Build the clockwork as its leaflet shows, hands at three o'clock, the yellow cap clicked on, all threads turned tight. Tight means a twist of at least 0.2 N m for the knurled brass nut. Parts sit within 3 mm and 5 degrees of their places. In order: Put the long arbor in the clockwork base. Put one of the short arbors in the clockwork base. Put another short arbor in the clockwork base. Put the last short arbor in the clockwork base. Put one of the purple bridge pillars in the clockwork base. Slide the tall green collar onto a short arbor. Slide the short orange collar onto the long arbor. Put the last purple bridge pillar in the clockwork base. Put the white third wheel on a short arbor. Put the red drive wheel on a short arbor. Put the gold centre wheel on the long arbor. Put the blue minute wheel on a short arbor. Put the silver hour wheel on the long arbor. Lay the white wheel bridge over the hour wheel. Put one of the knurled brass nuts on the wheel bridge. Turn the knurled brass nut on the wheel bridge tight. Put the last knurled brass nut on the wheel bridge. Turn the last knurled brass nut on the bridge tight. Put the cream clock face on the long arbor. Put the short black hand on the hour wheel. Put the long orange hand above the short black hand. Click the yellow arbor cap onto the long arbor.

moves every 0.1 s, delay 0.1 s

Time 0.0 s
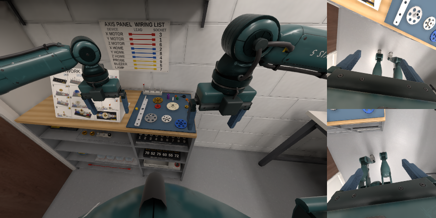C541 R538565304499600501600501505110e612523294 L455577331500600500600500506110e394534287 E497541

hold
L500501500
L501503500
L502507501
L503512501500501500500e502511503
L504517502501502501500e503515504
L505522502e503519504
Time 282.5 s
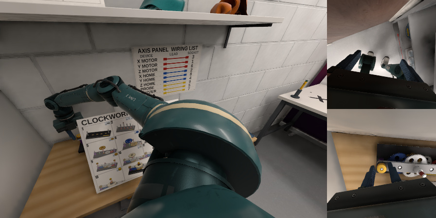C534 R392618355500600501571499571035e464545340 L433667222492599509517493598110e465615147 E428534

R500499500499444499500
R500500500500445499500e500500501
R500500499500444500500
R500500499499445500500
R500500500499449499500
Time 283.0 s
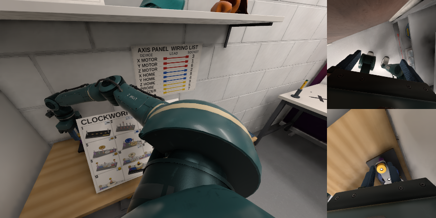C534 R392617355499600501478499598035e465545341 L433666222492599509517493598110e465615147 E428534

R500500501500467499500
R500500500500486500500
R500500500
hold
hold
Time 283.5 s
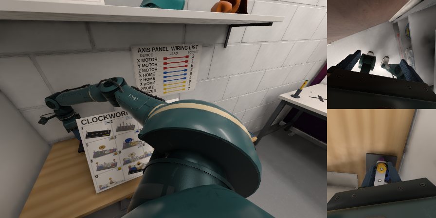C534 R392617355499600500434499576035e465546341 L433666222492599509517493598110e465615147 E428534

R500499500
R500498501500500500465
hold
hold
R500500500
R500500500500504500500e499497499 Le500500500
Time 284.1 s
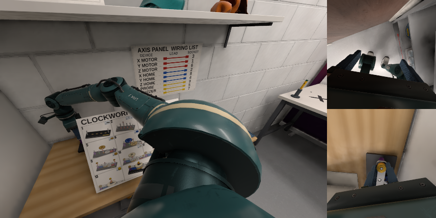C534 R392617355499600500435499576025e465546341 L433666222492599509517493598110e465615147 E428534

R500500500500523500500e499496499
R500500500500543501500
R500500500500554501500
R500500501501556501500e499496499 Le500500499
R500500501501556501500
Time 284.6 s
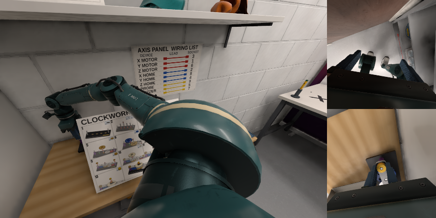C534 R392617355499600500479500598025e465545341 L433666222492599509517493598110e465615147 E428534

R500500501501556501500
R500500501501556500500
R500500501501556500500e497496497 Le500500500
R500500501501557501500
R500500501501557500500
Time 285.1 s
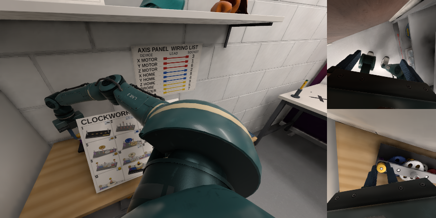C534 R392617355499600501571500570025e464544341 L433666222492599509517493598110e465615147 E428534

R500500502501556500500e498498497
R500500502501557500500
R501500502502557500500
R501500502502556500500e498496497
R501500502501556500500
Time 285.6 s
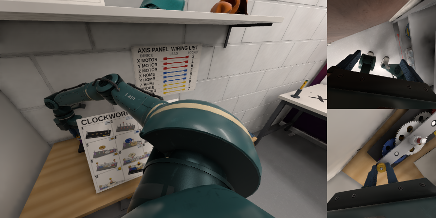C534 R392617355500600501597500476025e463543340 L433666222492599509517493598110e465615147 E428534

R501500501501556501500
R501500501502557501500
R501500501502553500510
R501500501501534500500
R501500501501514500500
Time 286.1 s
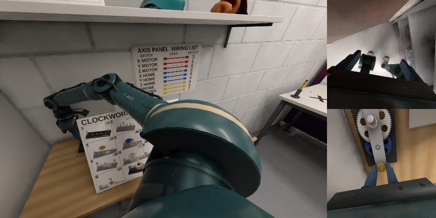C534 R392617355501600501534500406026e462543339 L433666222492599509517493598110e465615147 E428534

hold
R500500500500496500500
R500500500500477500500
R500501500499457500500
R500501500499447499500
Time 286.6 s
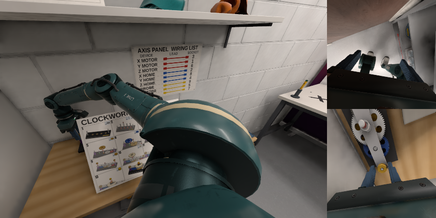C534 R392617356501600501533501406035e463543339 L433666222492599509517493598110e465615147 E428534

R499500500500445499500e501501500
R499500500500444500500
R499500499499444500500
R500500500499444499500e502501501
R500500500500445499500
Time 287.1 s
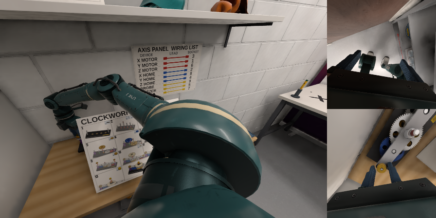C534 R392617356500600502597501475035e464544340 L433666222492599509517493598110e465615147 E428534

R500500500500445499500
R500500500499445499500
R500500500499444499500e501501501
R500500500499444500500
R500500500500444500500
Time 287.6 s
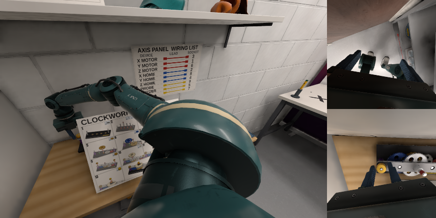C534 R392617356499600501574500567035e465545341 L433666222492599509517493598110e465615147 E428534

R500500500500444499500
R500500500500444499500e499501499 Le500501500
R500500500499445499500
R500500500499445499500
R500500499500448499500
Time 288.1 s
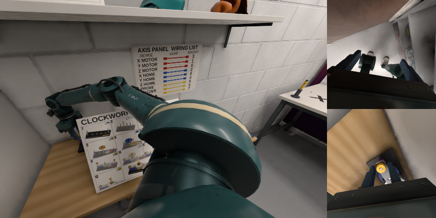C534 R392617356499600500484500599035e465546341 L433666222492599509517493598110e465615147 E428534

R500500500500466500500
R500500500500487500500
hold
hold
hold
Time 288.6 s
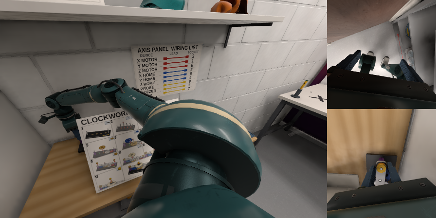C534 R392617355499600500438500579035e465547341 L433666222492599509517493598110e465615147 E428534

R500500500500500500465
Re498495499
hold
hold
R500499500500504500500
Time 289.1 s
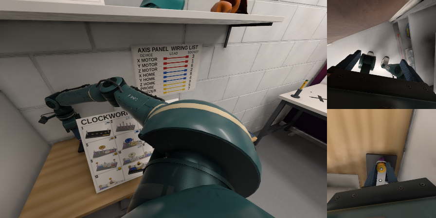C534 R392617355499600500438500579025e465546341 L433666222492599509517493598110e465615147 E428534

R500500500500522500500
R500500500500542500500
R500500500501553501500
R500500500501556501500
R500500501501556500500e499497499
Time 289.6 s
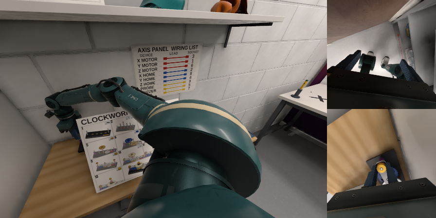C534 R392617355499600500483500598025e465546341 L433666222492599509517493598110e465615147 E428534

R500500501501555500500
R500500501501555500500
R500500501501555500500e499496499
R500500501501555500500
R500500501502556500500
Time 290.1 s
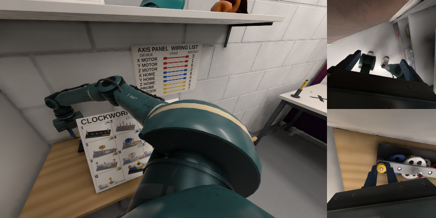C534 R392617355499600500580500561025e464545341 L433666222492599509517493598110e465615147 E428534

R500500501502555500500e499497499
R500500501501555500500
R500500501501556500500
R501500501501555500500e497497497 Le500501500
R501500501501556500500
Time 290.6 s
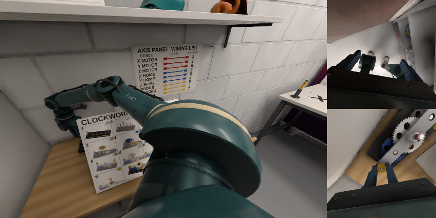C534 R392618355500600501597500477025e464545340 L433666222492599509517493598110e465615147 E428534

R501500501501555500500
R501500501501555500500
R501500501501552500510e498497497
R501500501501533500500
R501500501501513500500
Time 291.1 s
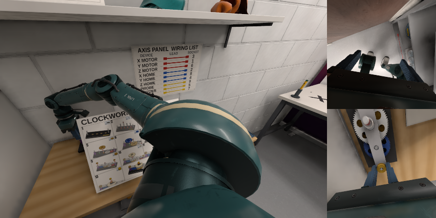C534 R392617355501600500535499406025e463543339 L433666222492599509517493598110e465615147 E428534

R500500499
R500500499500496500500
R500500499500477500500
R500500500499458499500
R500500500499447499500
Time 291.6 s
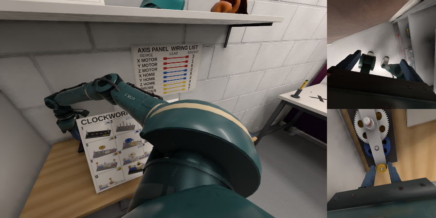C534 R392617355501600501544500410035e463543340 L433666222492599509517493598110e465615147 E428534

R499500500499445500500e500500500 Le499500500
R500500500500444500500
R500500500500444500500
R500500500499445500500
R500500501499445499500e501502502
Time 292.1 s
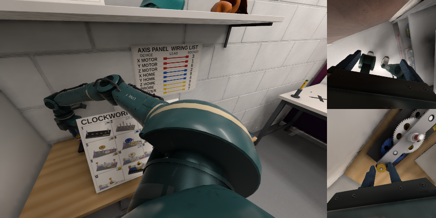C534 R392617355500600501599500487035e464544340 L433666222492599509517493598110e464615147 E428534

R500500500500445499500
R499500500500444500500
R500501500499444500500e501500502
R500500500499445499500
R499499499499444500500
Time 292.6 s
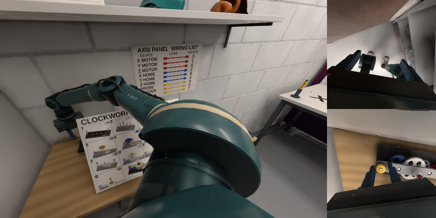C534 R392617356499600501565500576035e464545341 L433666222492599509517493598110e464614147 E428534

R500500499499444500500
R500501500500445500500
R500500500500445500500e499499500
R500500500500444499500
R500499500500448500500
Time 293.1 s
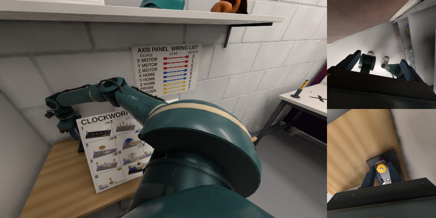C534 R392617356499600500472500596035e465546341 L433666222492599509517493598110e464615147 E428534

R500501500500466500500
hold
R500500500500498500500
hold
hold
hold
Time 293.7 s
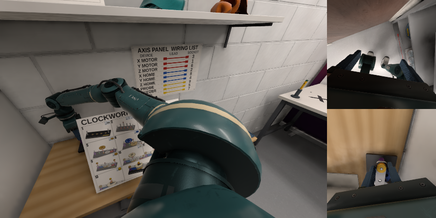C534 R392617355499600500437500578035e465547341 L433666222492599509517493598110e464615147 E428534

R500499500500500500465
hold
R500500500
hold
R500500500500504500500
R500500500500522500500
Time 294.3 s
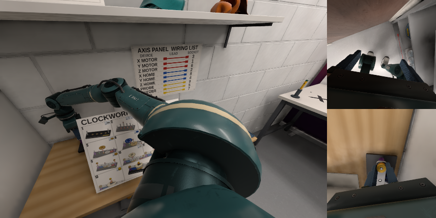C534 R392617355499600500437500578024e465547341 L433666222492599509517493598110e464615147 E428534

R500500500500542500500e497496499
R500501500500553500500
R500501500501555500500
R500501500501556500500
R500501500501555500500
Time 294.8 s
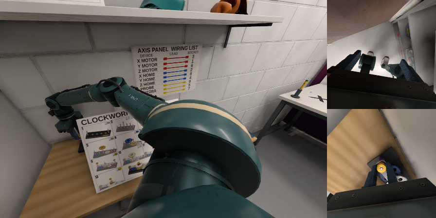C534 R392617355499600500511500599024e465546341 L433666222492599509517493598110e464615147 E428534

R500501501501555500500e499496499
R500501501501555500500
R500501501501555500500
R500501501501556500500
R500501501501556500500e497497498
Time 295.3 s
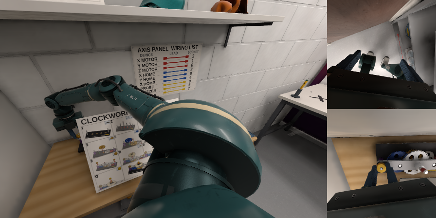C534 R392617355499600500584500555024e464545341 L433666222492599509517493598110e464615147 E428534

R500501501501555500500
R501501501501555500500
R501501501501556500500
R501501501501556500500e497497497 Le500501500
R501501501501555500500
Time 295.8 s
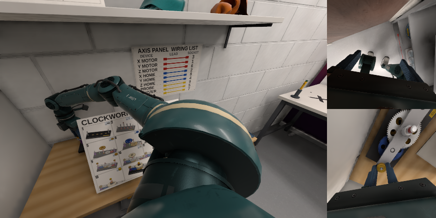C534 R392618355500600500587500450024e464545340 L433667222492599509517493598110e465615147 E428534

R501501501501555500500
R501501501501551500511
R501501501501534500500
hold
R499499499500502500500
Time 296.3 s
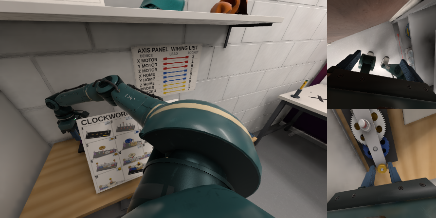C534 R392618356501600500526500403035e463544340 L433667222492599509517493598110e465615147 E428534

R499499499500496500500
R500500499500478500500e499498498
R500500500500457500500
R500499500499447499500
R500499500499445499500
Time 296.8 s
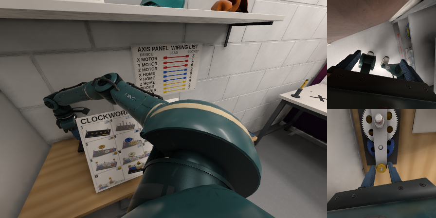C534 R392616355500600501562500421035e463542340 L433665222492599509517493598110e464615147 E428534

R500501500499445500500e502500501
R500500500499445500500
R500500501500444500500
R500501501500444500500
R500500500499445500500e501501502
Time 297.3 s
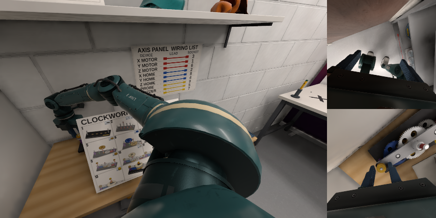C534 R392617356500600501600500509035e464544340 L433666222492599509517493598110e464615147 E428534

R500500499499445499500
R499500500500445500500
R500501500500445500500
R500500500500444500500e500500500 Le499500500
R500500499500445499500
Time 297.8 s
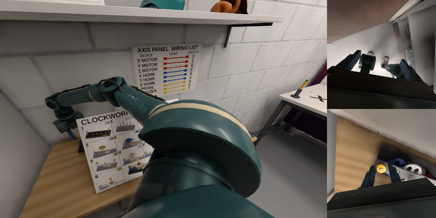C534 R392617356499600501548500588035e465546341 L433666222492599509517493598110e464615147 E428534

R499499499499445499500
R500500500499444499500
R500500500499444500500e499500500
R500500500500448500500
R500499500500467500500
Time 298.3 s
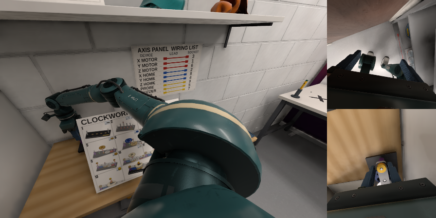C534 R392617355499600499453500588035e465547341 L433666222492599509517493598110e464614147 E428534

R500501500500486500500
hold
R500500500
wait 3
R500499500500500500465
hold
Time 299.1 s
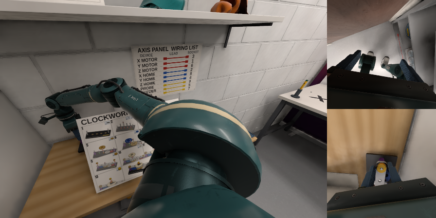C534 R392617355499600500436500577035e465547341 L433666222492599509517493598110e464614147 E428534

hold
hold
R500500500500504500500
R500500500500522500500
R500500500500542500500
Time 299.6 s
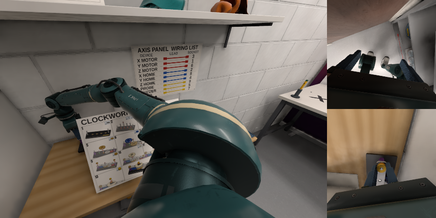C534 R392617355499600500436500577025e465547341 L433666222492599509517493598110e464614147 E428534

R500500501501553500500e500496499
R500500501501556500500
R500500501501556500500
R500500501501555500500
R500500501501555500500e499496499
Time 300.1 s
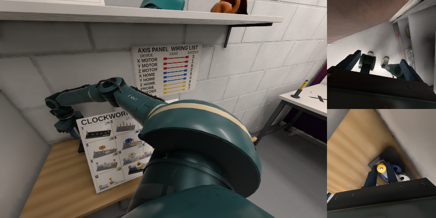C534 R392617355499600500520500598025e464546341 L433666222492599509517493598110e464614147 E428534

R500500501502555500500
R500501501502555500500
R500501501502555500500
R501501501501556500500e497496499
R501501501501555500500 Le502501501
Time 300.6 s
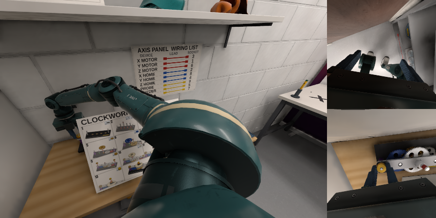C534 R392617355500600500593500538025e464545341 L433666222492599509517493598110e464614147 E428534

R501501501501555500500
R501501501501555500500
R501501501501556500500
R501501501501555499500e497497497
R501501501501555500500
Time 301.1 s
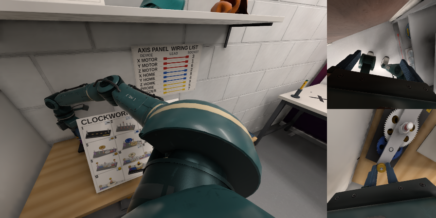C534 R392617355500600500582500443025e463544340 L433666222492599509517493598110e465615147 E428534

R501501501501552500510
R501501501501534500500
R500500500500513500500
hold
R499500499500496500500
